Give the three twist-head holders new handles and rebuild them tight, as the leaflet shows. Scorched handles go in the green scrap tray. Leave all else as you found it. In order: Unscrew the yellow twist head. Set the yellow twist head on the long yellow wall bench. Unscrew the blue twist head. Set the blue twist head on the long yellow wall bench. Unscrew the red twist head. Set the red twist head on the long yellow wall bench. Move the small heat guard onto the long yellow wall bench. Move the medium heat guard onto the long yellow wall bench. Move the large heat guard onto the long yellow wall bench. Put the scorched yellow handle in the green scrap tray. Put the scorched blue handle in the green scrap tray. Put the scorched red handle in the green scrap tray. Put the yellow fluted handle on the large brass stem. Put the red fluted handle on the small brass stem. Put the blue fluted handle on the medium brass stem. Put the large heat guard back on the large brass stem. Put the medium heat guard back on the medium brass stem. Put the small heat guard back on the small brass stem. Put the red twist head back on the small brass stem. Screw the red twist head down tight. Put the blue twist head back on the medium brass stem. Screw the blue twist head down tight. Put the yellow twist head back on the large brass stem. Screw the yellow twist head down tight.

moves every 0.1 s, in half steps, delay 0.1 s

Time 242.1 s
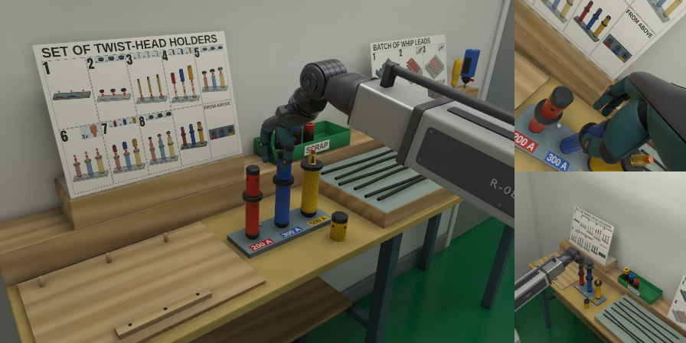C525 R512592462500600500441500581040t517521622i524576623m506576623r492531578l482532570e547547423

R535502520m500498500
R538502528m499494499
R535500526m499490499
R528500529m499490498
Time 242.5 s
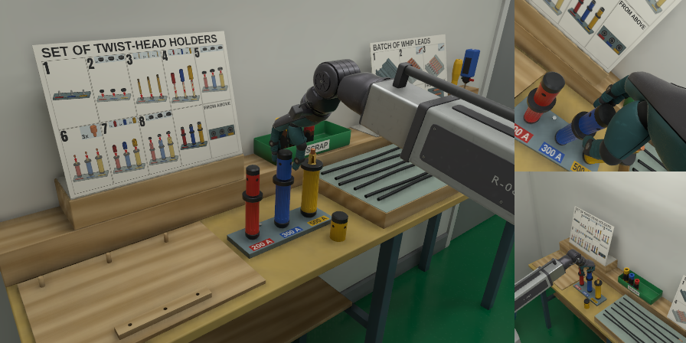C525 R517592465500600500441500580047t515520622i525580623m507582624r492531578l482532570e551547425

R516502530i498491500m500496499
R507502521i498491500m500501500
R501500510i500498500m500503501
Ri500501500
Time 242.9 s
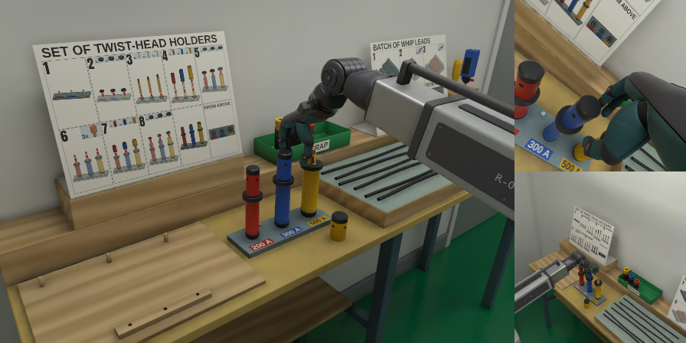C525 R521593470500600500441500581040t515519622i523574623m506574622r492531578l482532570e554547430

hold
R496500502
R477500511i500501500
R458502517
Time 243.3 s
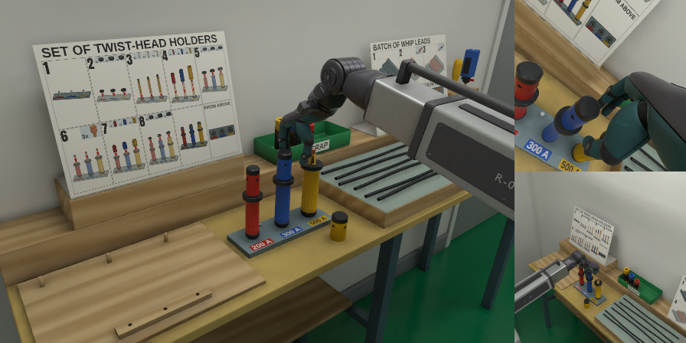C525 R519592471500600500441500581041t515519622i523576623m506576623r492531578l482532570e552547431

R457502507
R470500490
R489500477
R503500475t507506500
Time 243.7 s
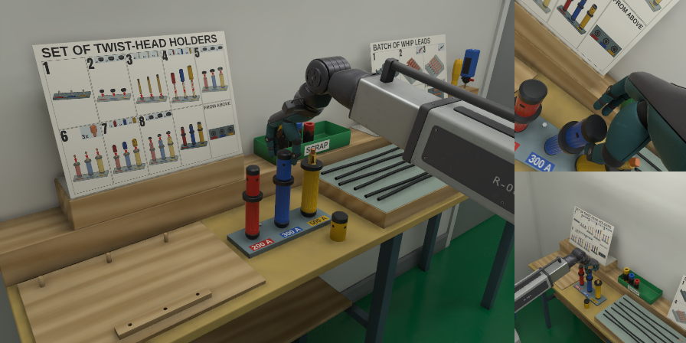C525 R514592471500600500441500581047t510514622i523576623m506576623r492531578l482532570e547547432

R508500485t507507500
Rt502503500
Rt499500500
hold
hold
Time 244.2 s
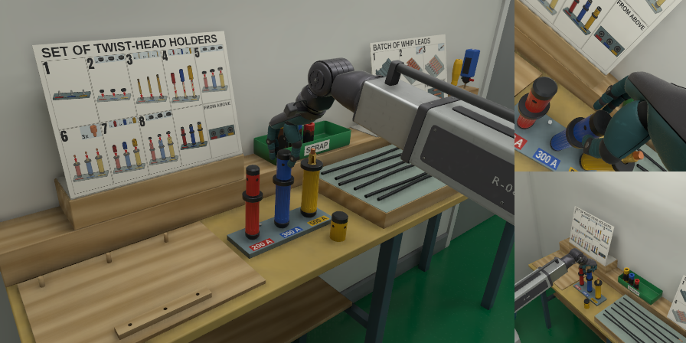C525 R514593468500600500441500581041t516520622i523576623m506576623r492531578l482532570e548547428

R500500500
hold
R502500500
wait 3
Rt500503500i500496500m500496500
Rt500505500i500495500m500495500
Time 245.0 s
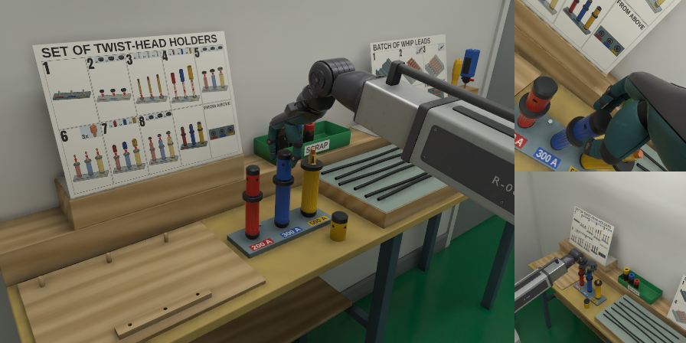C525 R515592468500600500441500581041t515520622i523576623m506576623r492531578l482532570e548547428

Ri500495500m500495500
Rt500504500i500495500m500495500
Rt500504500i500495500m500495500
Rt500504500i500495500m500494500
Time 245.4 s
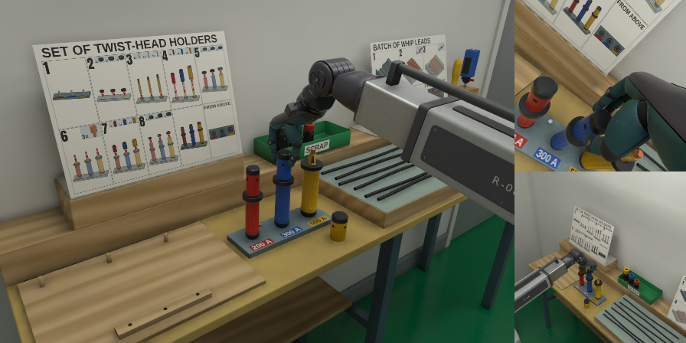C525 R515592468500600500441500581030t515524622i523569623m506570623r492531578l482532570e548547428

Rt500499500i500494500m500500499
Rt500508498i500496499m500495498r500500499
Rt502524491i499489497m500487495r500499497l501500497
Rt504535484i497483494m499481492r500499496l502499496
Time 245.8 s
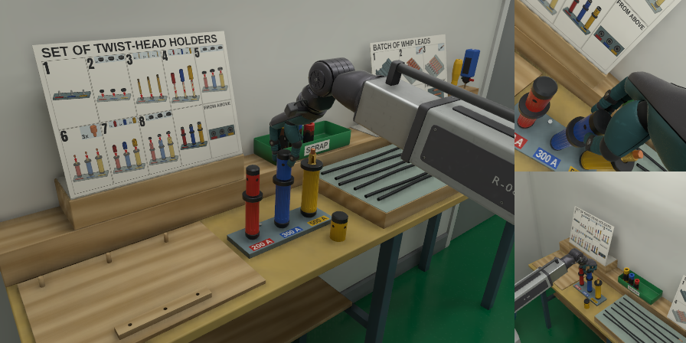C525 R515592468500600500441500581028t515525622i524567623m506569623r492531578l482532570e548547428

R500500502500516500500t503528489i498486496m499485494r500499496
R500500502502542500500r500499496l502499496
R500498502502560500500r500499496l501499496
R500498502500566500500r500499496l501499496
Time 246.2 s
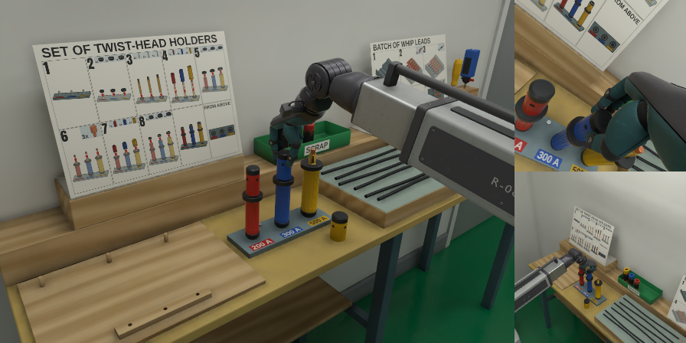C525 R515593468500600500458500591025t514527622i524565623m505568623r492530574l483531565e544548424

R500498502500566500500t505529488i497486496m500484494r500499496l501499496
R502498504500566500500t508532485i497484495m500481492r500499496
R502498504500568500500t510536483i497483495m499479491r500499496l500500498
R502498502500568498500t511538481i497482494m498478490r500499496
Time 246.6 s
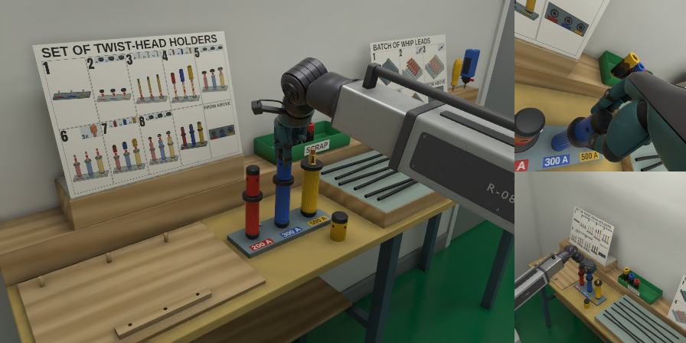C525 R514593468499600500498500600024t510527621i524564623m507569623r492528570l484530560e536547422

R504498501500554498500t512538481r500500496l500501499
R504498501500528498500t515537481l500501499
hold
R502498500500496500500t519537480m501478490r499500497l500501499
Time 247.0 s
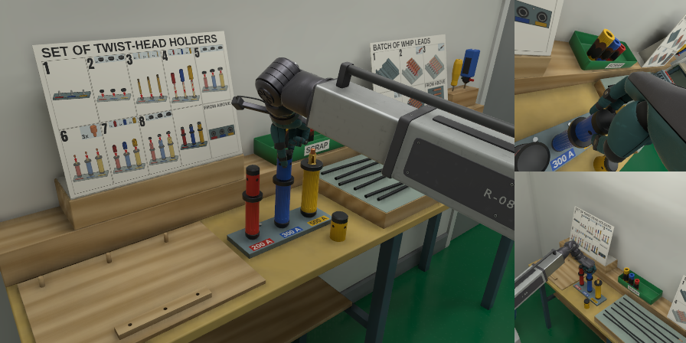C525 R514593468500600501533499594022t506528621i526562622m504568623r492528566l483530558e526548423

hold
Rt520537480i495483494r500501498
hold
hold
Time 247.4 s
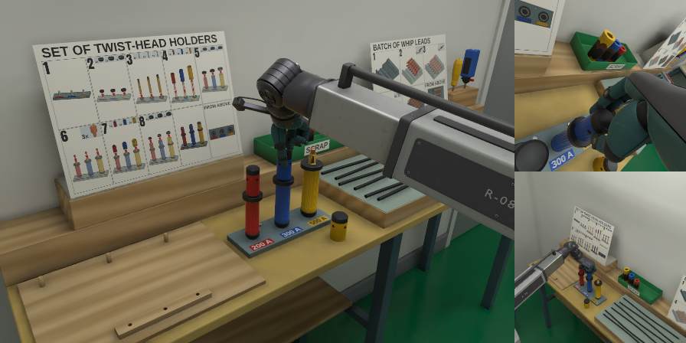C525 R514593468500600501531499595022t508528621i526563622m507568623r492529564l483531556e527548422

R500498502498510500500t520538480i494481494m498477490r500500498
R500498502498518500500
R502498502500522500500t521538479i495481493
R500500502500496500500
